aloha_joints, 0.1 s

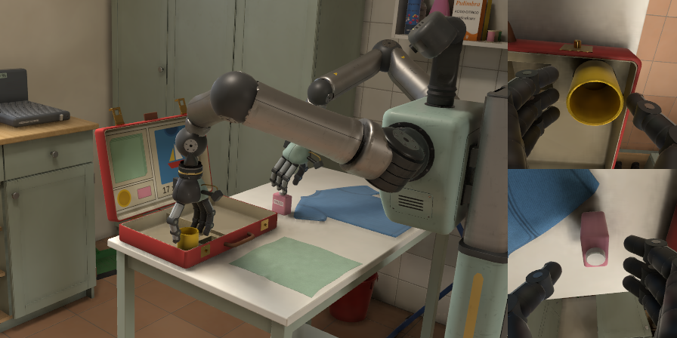R joints 123 31 -122 119 -66 1 92, 530 -160 103, 28 -4 -96, 15 99 0, 61, tips 0 -40 145, 23 39 147, 0 39 147, -23 39 147. L joints 121 43 -129 99 -69 19 48, 550 300 79, 0 0 -100, 7 100 0, 67, tips 0 43 145, 23 -41 147, 0 -41 147, -23 -41 147. Torso joints 615. Base. Camera -326 1386 662, 52 -81 -28, -83 -55 6
[2.105, 0.747, -2.256, 1.727, -1.204, 0.327, 0.839, 0.53, 0.000, 0.043, 0.145, 0.023, -0.041, 0.147, 0.000, -0.041, 0.147, -0.023, -0.041, 0.147, 2.142, 0.547, -2.124, 2.068, -1.144, 0.020, 1.606, 0.49, 0.000, -0.040, 0.145, 0.023, 0.039, 0.147, 0.000, 0.039, 0.147, -0.023, 0.039, 0.147, 0.615, 0.000, 0.000, 0.000]

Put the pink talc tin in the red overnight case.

[2.148, 0.749, -2.241, 1.726, -1.249, 0.363, 0.827, 0.53, 0.000, 0.043, 0.145, 0.023, -0.041, 0.147, 0.000, -0.042, 0.147, -0.023, -0.042, 0.147, 2.137, 0.544, -2.125, 2.065, -1.145, 0.017, 1.614, 0.49, 0.000, -0.040, 0.145, 0.023, 0.039, 0.147, 0.000, 0.039, 0.147, -0.023, 0.039, 0.147, 0.615, 0.000, 0.000, 0.000]
